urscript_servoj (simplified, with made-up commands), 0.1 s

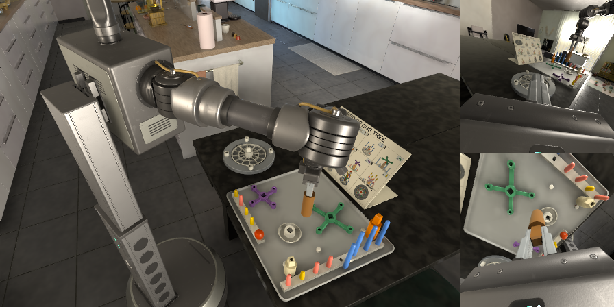R joints 87 78 -111 112 -68 -10 8, 363 -516 1028, 1 -1 -100, -92 -40 0, 18. L joints 15 38 -30 73 -49 44 11, 482 208 988, 30 -95 0, -95 -30 0, 0. Torso joints 935. Base. Camera -272 -827 1753, 52 57 -64, 71 -70 -5
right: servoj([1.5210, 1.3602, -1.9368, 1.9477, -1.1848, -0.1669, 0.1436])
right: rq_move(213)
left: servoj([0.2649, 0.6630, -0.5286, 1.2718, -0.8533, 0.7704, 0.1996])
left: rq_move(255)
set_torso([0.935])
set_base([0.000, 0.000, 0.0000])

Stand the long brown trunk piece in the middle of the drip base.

right: servoj([1.5911, 1.2269, -1.9881, 2.0215, -1.2034, -0.1630, 0.2961])
right: rq_move(254)
left: servoj([0.2629, 0.6640, -0.5250, 1.2772, -0.8534, 0.7675, 0.2028])
left: rq_move(254)
set_torso([0.934])
